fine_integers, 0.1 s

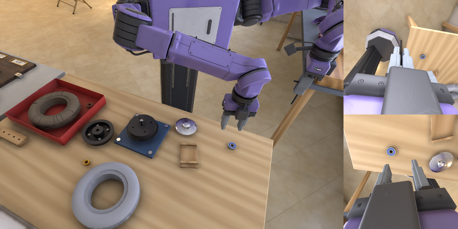R 487 68 132, -1 -1 -100, -21 -98 1, 46. L 441 300 227, 0 0 -100, 83 -56 0, 8. Base. Camera 872 -207 637, -67 12 -73, 15 99 2
48683,6845,13164,31125,-3361,-93,4617,44051,30028,22715,-27742,-14683,4,809,0,0,0

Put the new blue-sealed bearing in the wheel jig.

49101,10059,7705,31226,-3351,9,4617,44057,29999,22704,-27743,-14682,12,0,0,0,-1
